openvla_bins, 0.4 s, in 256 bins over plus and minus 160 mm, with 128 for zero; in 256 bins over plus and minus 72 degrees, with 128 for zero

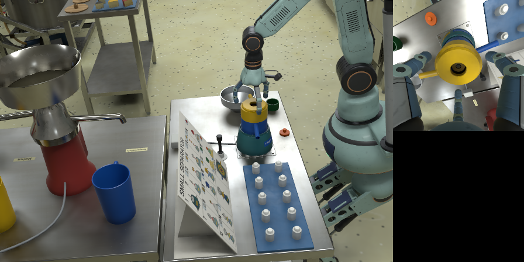R 213 -109 1605, 9 81 58, -76 43 -49, 113, tips 0 -65 147, 56 32 147, -56 32 147. Base. Camera 1063, -9 -81 -58

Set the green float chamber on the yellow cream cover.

142 85 145 127 120 122 204 128 128 128 128 128 128 128 128 128 128 128 128
